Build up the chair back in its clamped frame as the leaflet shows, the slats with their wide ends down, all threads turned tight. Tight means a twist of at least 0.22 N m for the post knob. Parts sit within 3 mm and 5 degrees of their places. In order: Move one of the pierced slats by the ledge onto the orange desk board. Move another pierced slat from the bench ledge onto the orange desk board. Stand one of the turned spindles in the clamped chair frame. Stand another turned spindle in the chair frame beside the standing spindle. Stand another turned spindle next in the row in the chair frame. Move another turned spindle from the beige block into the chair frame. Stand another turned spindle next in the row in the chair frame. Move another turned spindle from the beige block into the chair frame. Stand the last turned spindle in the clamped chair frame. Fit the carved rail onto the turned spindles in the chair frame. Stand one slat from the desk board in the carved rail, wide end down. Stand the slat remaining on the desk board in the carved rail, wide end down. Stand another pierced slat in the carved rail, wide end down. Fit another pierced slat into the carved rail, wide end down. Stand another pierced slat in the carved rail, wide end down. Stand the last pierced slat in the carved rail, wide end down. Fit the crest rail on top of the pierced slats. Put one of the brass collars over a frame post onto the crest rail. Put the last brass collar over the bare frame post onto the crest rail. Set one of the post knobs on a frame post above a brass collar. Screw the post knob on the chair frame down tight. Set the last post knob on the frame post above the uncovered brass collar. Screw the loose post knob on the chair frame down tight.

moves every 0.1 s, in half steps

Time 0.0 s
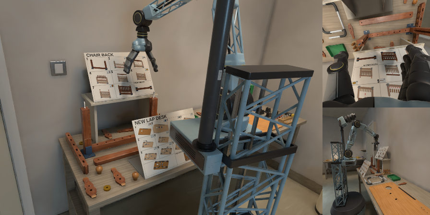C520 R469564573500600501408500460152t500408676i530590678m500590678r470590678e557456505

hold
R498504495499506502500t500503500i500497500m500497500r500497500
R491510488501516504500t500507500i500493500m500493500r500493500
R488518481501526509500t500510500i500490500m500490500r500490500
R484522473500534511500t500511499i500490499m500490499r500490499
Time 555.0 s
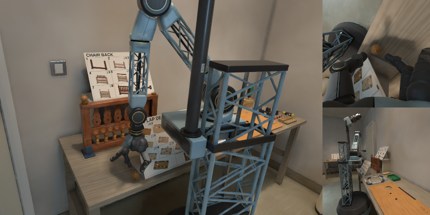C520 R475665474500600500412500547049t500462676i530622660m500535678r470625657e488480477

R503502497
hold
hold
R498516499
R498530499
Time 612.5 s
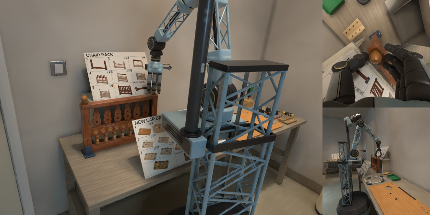C520 R490597587500600499507499400046t500467676i530531678m500536678r470531678e550454521

R500500500500466500500
hold
hold
hold
Rt500506500m500490501
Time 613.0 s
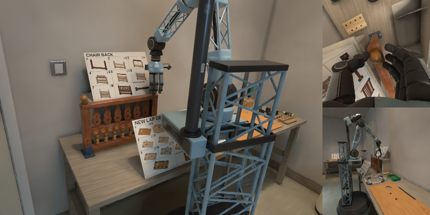C520 R490597587500600499522499402045t500467676i530531678m500536678r470531678e550454521

hold
Rm500490500
Rt500508499m500490499
Rt500510499m500493499
Rt500512498m500493499
Rt500514497m500489498
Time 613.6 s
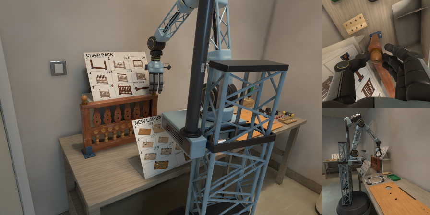C520 R490597587500600499521499402030t500472677i530531678m500525679r470531678e550454521

Rt500515496m500486497
Rt500515494m500485495
Rt500515493m500484495
Rt500516492
hold
R501500496500506500500
R501498496500534500500
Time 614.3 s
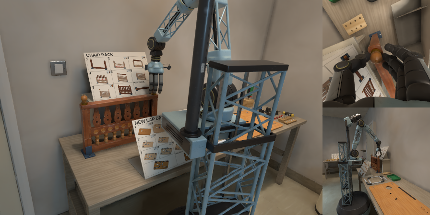C520 R490597587500600499517499401029t500472675i530531678m500525679r470531678e550454521

R501498496500566500500
R501500496501582498500e491498488
R501498496501586498500
R499498496501586498500
R501498498501586498500
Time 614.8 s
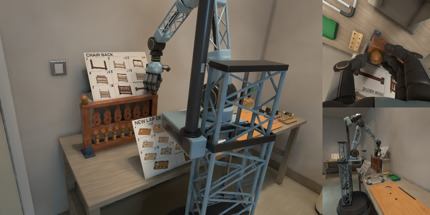C520 R490597587500600499444499417028t500473675i530531678m500525679r470531678e548454520

R501498498501586498500
R501498498501586498500
R501498498501586498500
R501498498501586498500
R499498497501584498500
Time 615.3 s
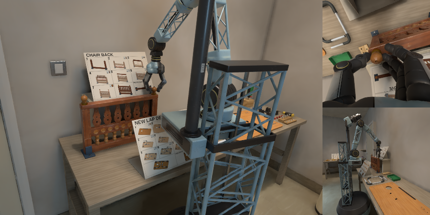C520 R490597587500600499401500483028t500473675i530531678m500525679r470531678e547454519

R501498498501584498500
R501496498501584498500
R501496498501584498500
R500498500499584497500
R500498500499584497500
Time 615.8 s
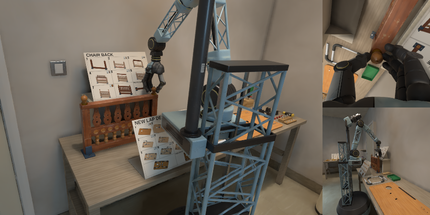C520 R490597587500600499419500559028t500474674i530531678m500526680r470531678e546454518

R500498500499580497500
R502498501501568498500
R502498501501558498500
R502498501498554499500
R502498501498554499500
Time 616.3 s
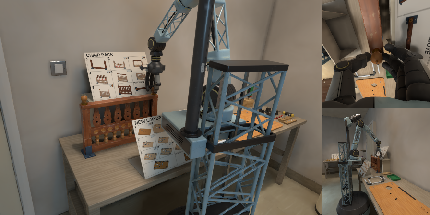C520 R490597587499600499466500594028t500474674i530531678m500526680r470531678e545454517

R502498501499554497500e490500492
R503496499499554497500
R500496500498552499500
R502496501500552500500
R502496501501554498500
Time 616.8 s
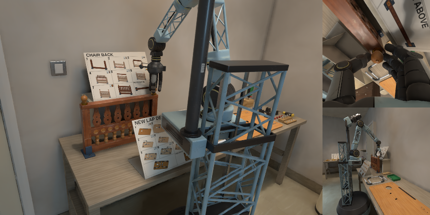C520 R490597587500600499516501599028t500476674i530531678m500527680r470531678e544454516

R499496502501554498500
R499498502500554500500
R499496502500548500500
R500500500500498500500
hold
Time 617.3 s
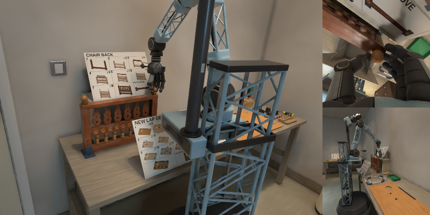C520 R490597586500600499540501592027t500476674i530531678m500527680r470531678e543454515

hold
hold
hold
R496498505500504500500
R494498506500508500500
hold
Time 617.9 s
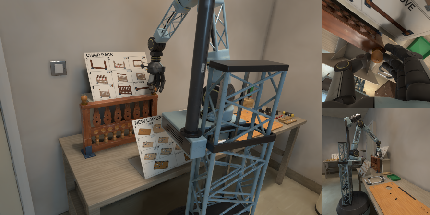C520 R490597586500600499544501590027t500476674i530531678m500526680r470531678e543454516

hold
R495498507502512501500
R495498507500522500500
R494498506500526500500
R495498507500528500500
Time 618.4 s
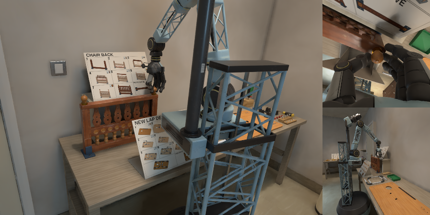C520 R490598587501600499558500582027t500475674i530531678m500526680r470531678e542454515

R498498506502528501500
R499498504500528500500
R499498502500528500500
R501498504500528500500
R501496503500528500500
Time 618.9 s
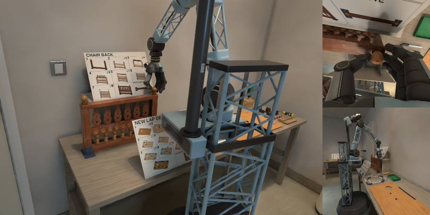C520 R489598587500600499577500564027t500476674i530531678m500526680r470531678e542454515

R501496503500528500500
R501496503500528500500
R501496503500526500500
R501496503500520500500
R501496503502514501500
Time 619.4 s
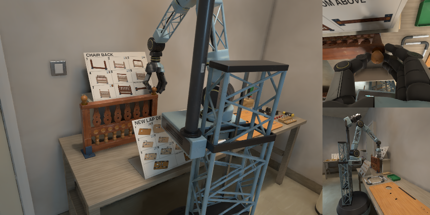C520 R489598587500600499589501545027t500476674i530531678m500526680r470531678e541454515

R501496504502510501500
R501496504500510500500
R501496504500510500500
R502496505500510500500
R502496505501516498500
